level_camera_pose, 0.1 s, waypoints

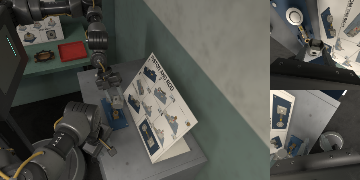R -87 765 373, 16 98 15, -47 21 -86, 40. L -55 775 631, 38 84 -38, 90 -43 -6, 50. Camera 898, 3 75 66, 100 -4 0
R478691343516598515453521414040 L486694408538584462590457494050

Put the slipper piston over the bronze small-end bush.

L487695402532586460595468506040
